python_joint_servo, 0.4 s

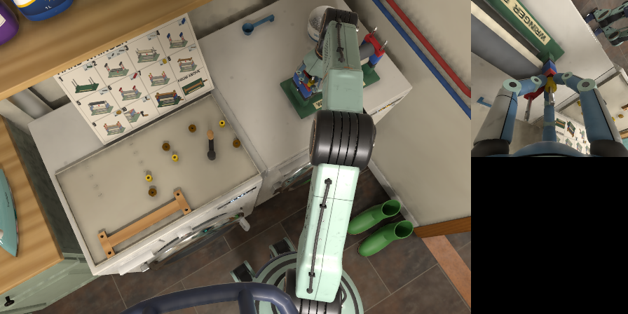R joints 39 38 72 7 67 -144, 463 -361 162, -1 6 -100, -21 98 6, 13, tips 0 -13 145, 14 7 146, -13 7 145. Torso joints 287. Base. Camera 126 104 1125, 25 -15 -96, -51 -86 0
arm.servo_j([0.678, 0.667, 1.248, 0.128, 1.173, -2.509])
arm.gripper.move(0.013)
arm.move_thumb(0.000, -0.013, 0.145)
arm.move_index(0.014, 0.007, 0.146)
arm.move_middle(-0.013, 0.007, 0.145)
torso.move(0.287)
base.move(0.000, 0.000, 0.000)

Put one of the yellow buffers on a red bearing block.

arm.servo_j([0.680, 0.669, 1.251, 0.129, 1.168, -2.512])
arm.gripper.move(0.021)
arm.move_thumb(0.000, -0.018, 0.145)
arm.move_index(0.018, 0.009, 0.146)
arm.move_middle(-0.017, 0.009, 0.145)
